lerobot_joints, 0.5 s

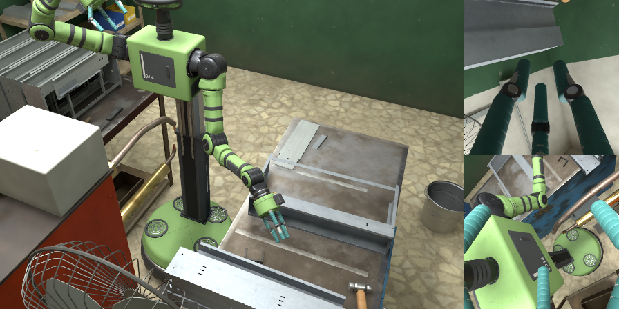R joints 117 40 -41 107 -48 89 19, 271 -49 760, 10 75 -66, 98 -18 -5, 102. L joints 18 7 54 87 -5 -41 5, 461 661 214, 54 70 -46, -83 54 -16, 28. Torso joints 905. Camera 1347 854 1327, -70 -30 -64, -41 91 1
{"right_j1.pos": 117.2, "right_j2.pos": 40.4, "right_j3.pos": -41.4, "right_j4.pos": 107.4, "right_j5.pos": -48.0, "right_j6.pos": 89.1, "right_j7.pos": 18.6, "right_grip.pos": 100, "left_j1.pos": 17.6, "left_j2.pos": 7.3, "left_j3.pos": 53.8, "left_j4.pos": 86.9, "left_j5.pos": -5.3, "left_j6.pos": -40.7, "left_j7.pos": 5.1, "left_grip.pos": 28, "t1.pos": 905.1}

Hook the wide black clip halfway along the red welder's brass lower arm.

{"right_j1.pos": 117.2, "right_j2.pos": 40.4, "right_j3.pos": -41.4, "right_j4.pos": 107.4, "right_j5.pos": -48.0, "right_j6.pos": 89.2, "right_j7.pos": 18.6, "right_grip.pos": 100, "left_j1.pos": 2.6, "left_j2.pos": 21.9, "left_j3.pos": 34.5, "left_j4.pos": 83.6, "left_j5.pos": 4.9, "left_j6.pos": -47.9, "left_j7.pos": -20.0, "left_grip.pos": 28, "t1.pos": 905.1}
